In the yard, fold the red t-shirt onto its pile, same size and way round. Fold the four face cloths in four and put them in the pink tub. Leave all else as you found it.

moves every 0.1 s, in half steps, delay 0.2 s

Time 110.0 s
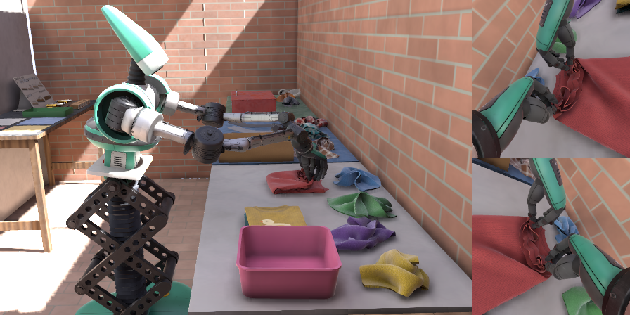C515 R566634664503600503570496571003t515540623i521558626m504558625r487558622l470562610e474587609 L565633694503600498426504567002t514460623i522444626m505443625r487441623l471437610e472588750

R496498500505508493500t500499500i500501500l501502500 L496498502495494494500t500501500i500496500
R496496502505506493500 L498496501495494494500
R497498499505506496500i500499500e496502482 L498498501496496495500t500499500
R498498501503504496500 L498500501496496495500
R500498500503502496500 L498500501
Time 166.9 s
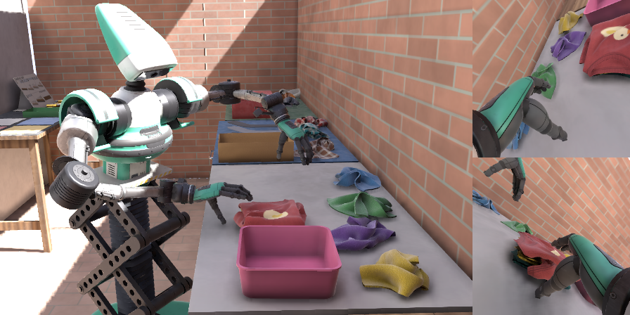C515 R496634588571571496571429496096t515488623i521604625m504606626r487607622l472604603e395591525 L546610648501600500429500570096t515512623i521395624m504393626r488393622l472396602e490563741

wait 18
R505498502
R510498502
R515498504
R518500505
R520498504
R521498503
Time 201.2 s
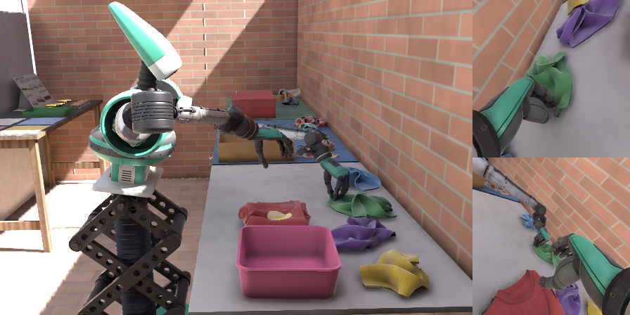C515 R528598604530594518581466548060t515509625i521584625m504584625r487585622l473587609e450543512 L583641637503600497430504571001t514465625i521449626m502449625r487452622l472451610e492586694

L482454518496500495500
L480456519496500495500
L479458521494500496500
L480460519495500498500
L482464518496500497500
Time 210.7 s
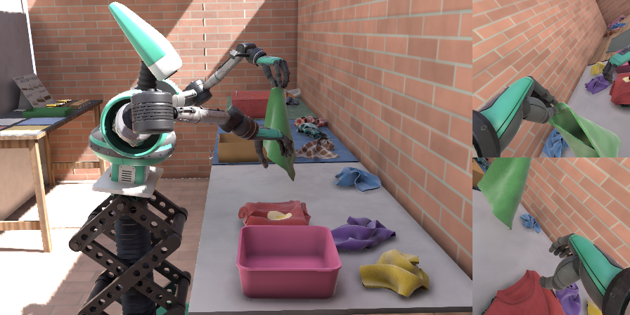C515 R527597604530594518581466548060t515509625i521584625m504584625r487585622l473587609e450545512 L537548675533588467438547563000t514464625i522448626m502449626r487452622l472451610e456564754

R500498500e501536493
Re502536495 Le498496501
Re501534497
Re498532496
Re502534499
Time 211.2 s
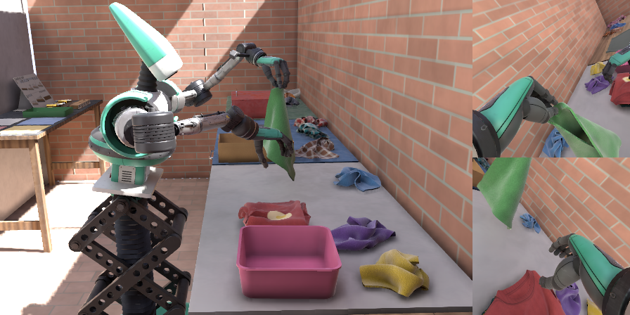C515 R527598604529594517581466548060t515509625i521584625m504584625r487585622l473587609e451555510 L537548675533588467438547563000t514464625i522448626m502449626r487452622l472451610e456564754

Re499528498
Re499528498
Re499526498
Re503528501
Re504530503
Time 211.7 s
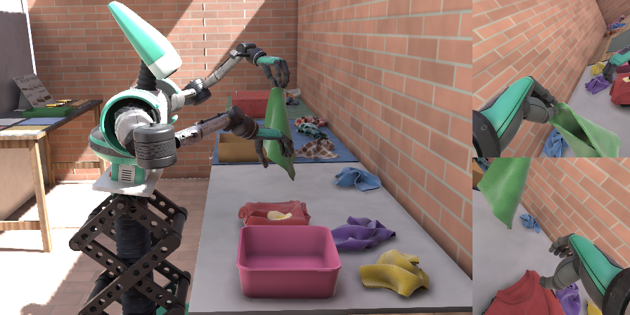C515 R527597604530594517581466548060t515509625i521584625m504584625r487585622l473587609e451563509 L537547675533588467438547563000t514464625i522448626m502449626r487452622l472451610e455563754

Re501532502
R500498500502500499500e499532503
Re500534504
Re501536506
Re502540508
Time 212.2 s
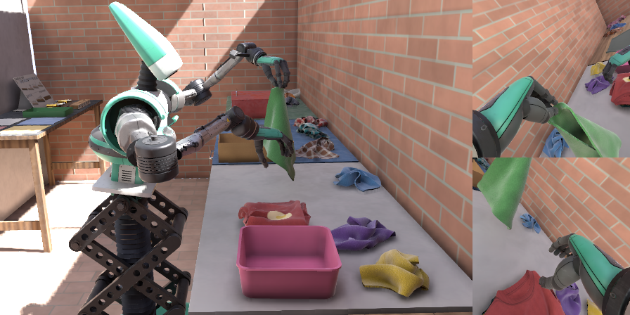C515 R527597604529594518581466548060t515509625i521584625m504584625r487585622l473587609e451571510 L537547675533588467438547563000t514464625i522448626m502449626r487452622l472451610e455563754

Re503542510
Re502548513
Re502552517
R500498500e502558521
Re503564525
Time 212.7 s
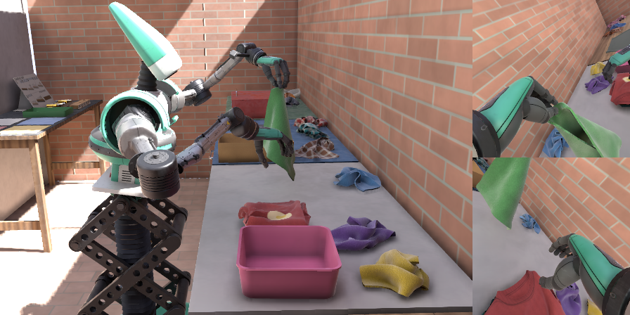C515 R527598604529594518580466548060t515509625i521584625m504584625r487585622l473587609e451581512 L537548675533588467438547563000t514464625i522448626m502449626r487452622l472451610e455563754

Re502568532
R500500500e502574541
R498498501500504500500t500503500i500498500m500498500r500498500l500498500e503566543 L500498500500498500500
R495498504504510503500t500505500i500497500e509544531 L503498496500494500500
R496494511507516505500t500500499i500499500m500499500r500499500 L508496494499488498500
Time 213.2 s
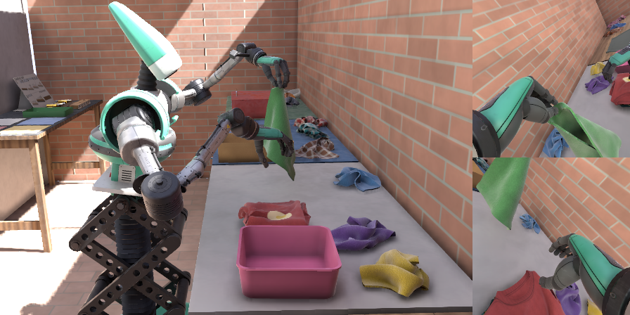C515 R527597604530594518580465549060t515509625i521584625m504584625r487585622l473587609e452598519 L537548675533588467438547563000t514464625i522448626m502449626r487452622l472451610e455563754

R496492515511520508500t500502500i500498500m500499500r500499500 L512496492500482500500
R494492519515524508500t500499500i501500500 L514496491500478500500
R492492520517526507500i501500500 L514498489500476500500
R492492520517528507500i500501500 L514498487499474498500
R494494521517528507500 L514496487501474497500
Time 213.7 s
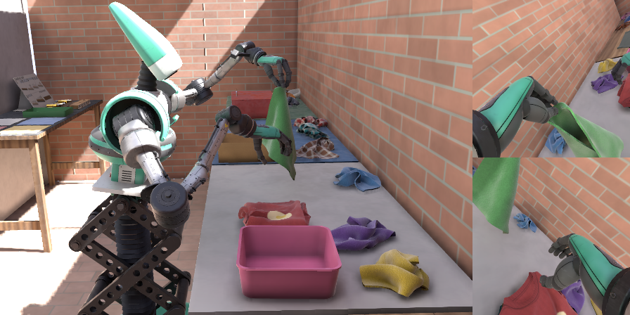C515 R526596607527594521588467533055t515512625i521581625m504582625r487583622l473585609e455606526 L540547674536588471430547555000t514464625i522448626m502449626r487452622l472451610e457562753

R497494521519528506500 L515496486502474499500
R496494520518528505500 L515496486500476500500
R496494520517528503500 L515498486500476500500
R496496520519528502500 L515498486500474500500
R497496521519528502500 L515498486500474500500
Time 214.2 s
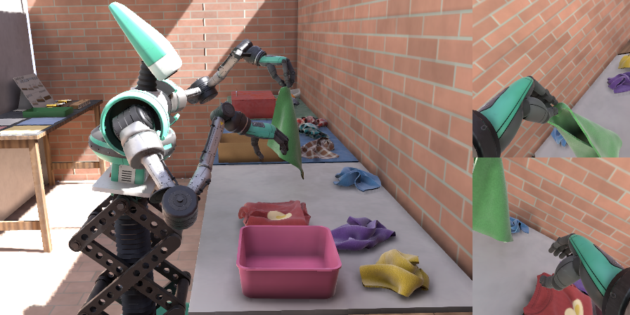C515 R525595612529591529595469505056t515512625i521582625m504582625r487583622l473585609e460611535 L544547671542588480420547538000t514464625i522448626m502449626r487452622l472451610e463561749

R496498520518528500500 L514498484502476499500
R497498521519528498500 L514498484502476499500
R497500521519528498500 L516500483500474500500
R497500521518528496500 L516498483500474500500
R499502521518528496500 L514498482502476499500
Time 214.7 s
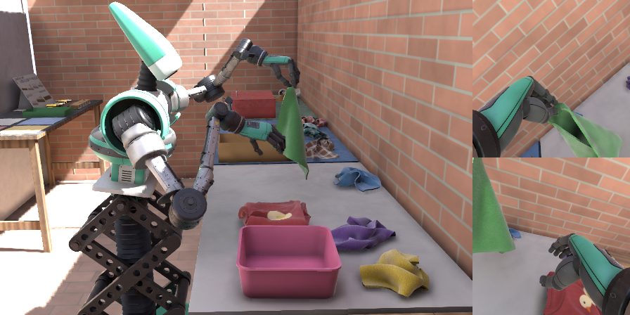C515 R525594618537586536592471475056t515512625i521582625m504582625r487583622l473585609e463616545 L548546667546588490414547519000t513464625i522448626m502449626r487451622l472451610e471558743

R499502521517526494500 L514500482502476499500
R502502521517528494500 L515500481500474500500e530480461
R503502521516528492500 L515500481500474500500e529480459
R503502521516528492500 L515498480502476499500e528482457
R503502521515528490500 L516500479502476499500e527482456
